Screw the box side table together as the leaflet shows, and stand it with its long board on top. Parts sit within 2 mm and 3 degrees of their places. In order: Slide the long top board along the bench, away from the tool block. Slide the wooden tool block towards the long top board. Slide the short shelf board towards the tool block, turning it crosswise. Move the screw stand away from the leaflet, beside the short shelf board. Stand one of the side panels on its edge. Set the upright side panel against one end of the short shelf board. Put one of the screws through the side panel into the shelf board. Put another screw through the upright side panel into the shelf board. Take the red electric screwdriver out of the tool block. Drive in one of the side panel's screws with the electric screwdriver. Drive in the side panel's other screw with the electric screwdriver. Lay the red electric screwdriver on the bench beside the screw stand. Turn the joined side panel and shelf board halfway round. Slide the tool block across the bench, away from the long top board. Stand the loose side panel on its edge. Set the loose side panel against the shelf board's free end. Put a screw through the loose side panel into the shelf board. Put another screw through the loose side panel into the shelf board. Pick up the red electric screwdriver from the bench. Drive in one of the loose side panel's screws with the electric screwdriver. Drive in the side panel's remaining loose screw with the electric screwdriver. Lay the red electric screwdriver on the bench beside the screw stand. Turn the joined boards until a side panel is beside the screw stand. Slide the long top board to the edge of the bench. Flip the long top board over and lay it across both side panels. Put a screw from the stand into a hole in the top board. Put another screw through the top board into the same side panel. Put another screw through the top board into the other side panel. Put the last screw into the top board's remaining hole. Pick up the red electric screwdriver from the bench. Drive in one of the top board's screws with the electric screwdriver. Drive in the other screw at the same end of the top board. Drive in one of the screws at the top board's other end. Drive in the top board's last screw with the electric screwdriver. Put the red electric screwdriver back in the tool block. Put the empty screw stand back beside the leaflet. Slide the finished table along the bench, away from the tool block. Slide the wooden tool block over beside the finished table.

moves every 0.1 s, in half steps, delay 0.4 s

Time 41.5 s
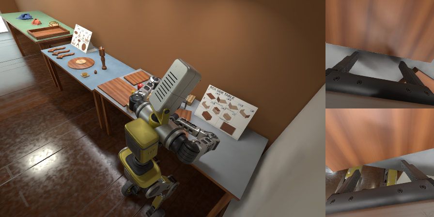C540 R534753449495598480597500475110e594702416 L561753552500600500403500525110e497674528

R500498500500500500500 L495500484
L497500482
L497500484
L499500492
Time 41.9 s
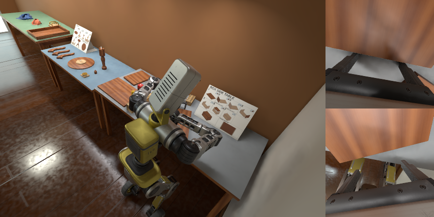C540 R534743448495598481597500475110e596695419 L560756550500600500403500523110e496675528

L502494506
L505480516
L507448519
L505424512
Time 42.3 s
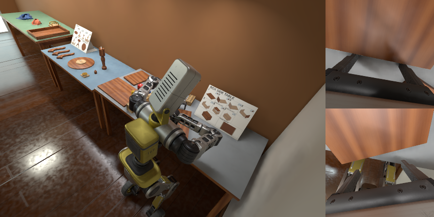C540 R534743448495598481597500475110e596695419 L559756548501600500403501523110e494674528

L502442506
hold
R500500500 L500500500500500502500
hold
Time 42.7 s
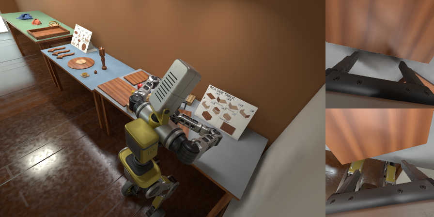C540 R534743448495598481597500475110e596695419 L560748551501600500403500523110e494670529

hold
R500458500e509454513 L466484525504492500495
R500416500e514416521 L434466551510484501491
R498398500e512402521 L417456563512480501500
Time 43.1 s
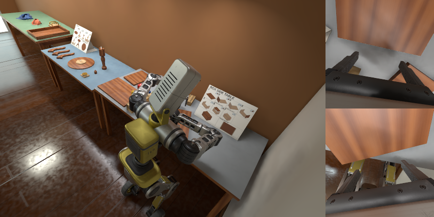C540 R534743448495598481597500475110e596695419 L560743551500600500403500523110e494669529

R498400498e507412515 L419458562512480501495
R500400500e505408508 L421458562512480501500
R500408500 L421456562512480501495
R500442500e498446502 L421458560512480501500e442480497
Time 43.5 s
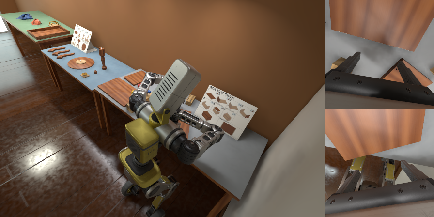C540 R533731448495598481597500475110e599681422 L551738558499600505401499515101e484665531

L421456560512480501496
L421456562512480501500
R500502500 L419458562512480501500
L419458562512480503500
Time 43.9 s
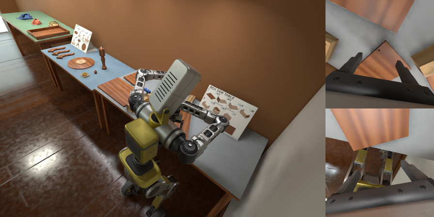C540 R533711448495598481597500474110e599665423 L534729572498599513400498500091e471661531

L419458560512480503500
L421458560512480501500
L421456562512480501497
L421456562512480501500
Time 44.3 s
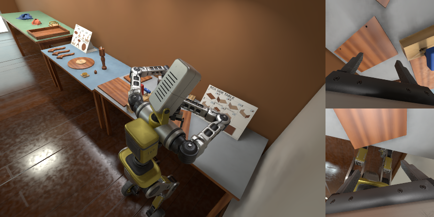C540 R533710448495598481597500474110e599664423 L517720585495598521401498485087e461659530

L425460556512482501500
L451476534508488501500
hold
hold
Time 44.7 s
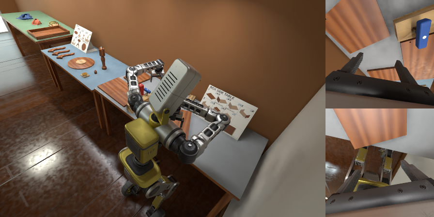C540 R533710448495598481597500474110e599664423 L500711598490595528404499471084e456658529

L502500500
L500500500
hold
hold
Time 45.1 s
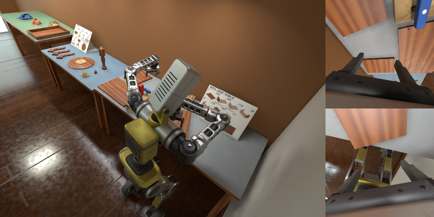C540 R534710448495598481597500474110e599664423 L491706604488594532407500464084e455658529

B499500502
B497500507
B494500516
B491500525
L496500500 B488500533
B485499541
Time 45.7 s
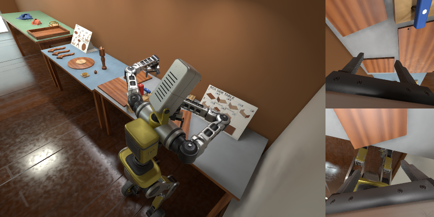C540 R533710448495598481597500475110e598664424 L490706604488594532407500463084e453658528

B482499548
B479499555
L498500500 B477499561
R498500500 B475498567
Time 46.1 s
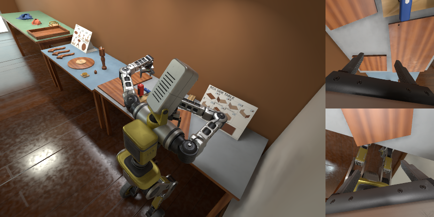C540 R527710448496598480598500483110e593664430 L471706600485594531410500456084e438658520

B473498572
B472498576
L498500498 B471498579
B470498581
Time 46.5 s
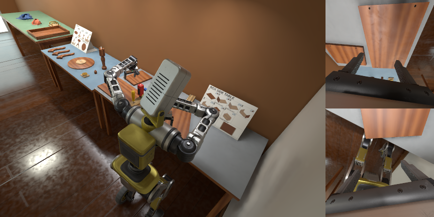C540 R513710445500598480600500500110e580664439 L432706585480594528419500441084e412658500

B469498583
L500498500 B469498583
B469497583
B469497582
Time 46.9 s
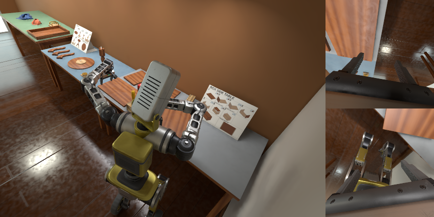C540 R495710438504598480597500523110e562664448 L384707556475594522434500424084e384658468

B470498580
B471498577
B473498573
B475498568
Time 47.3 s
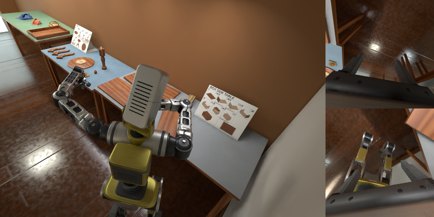C540 R478710426509598482589500546110e541664452 L342706513470594516455500411084e363658428

B477499563
B479499557
B481499551
L502500502 B484499543
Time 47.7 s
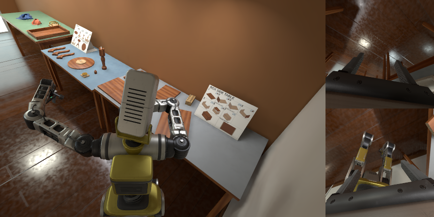C540 R466710412513598485576500565110e521664451 L313706466467594508476501403084e354658389

B487500535
B490500527
L500500502 B493500519
L502500504 B496500511
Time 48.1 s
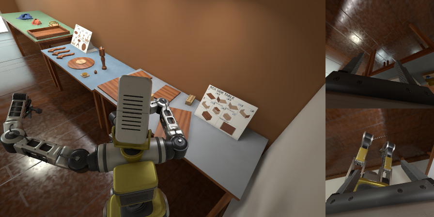C540 R459710400515598487564500576110e508664448 L300706428466594503493501400084e353658360

R502500502 B500500504
B508500500
B518500499
B528500500
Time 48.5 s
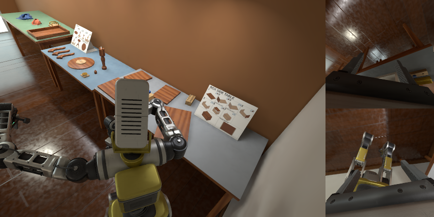C540 R457710394516598488559500581110e503664447 L296706411466594500500500400084e353658350

B537500501
B545500501
B552500501
B558500501
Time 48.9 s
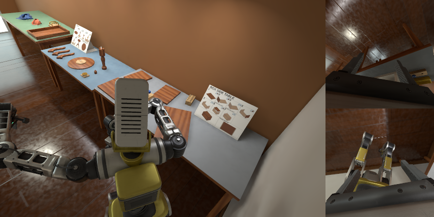C540 R455710399516598488558500581110e501664453 L295706415466594500500500400084e351658356

B563500500
B567500500
B569500501
B569500501
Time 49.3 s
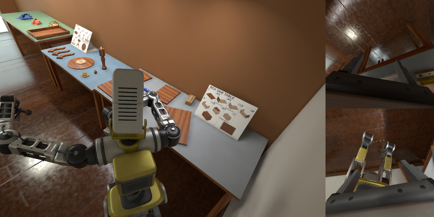C540 R449710418516598488558500581110e494664474 L288706434466594500501500400084e344658376

B568500501
B567500501
B563500501
B558500500
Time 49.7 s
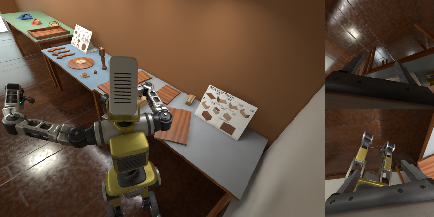C540 R439710445516598488558500581110e484664501 L278706461466594500501500400084e334658404

B552500500
B545500500
B536500501
B527500501
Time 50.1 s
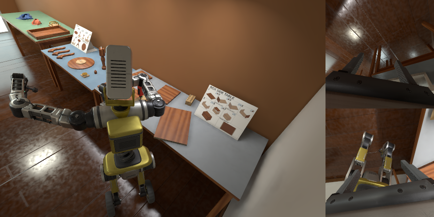C540 R430710472516598488558500582110e475664527 L269707487466594500501500400084e325658429

B518500500
B508500499
B502500498
B499500494
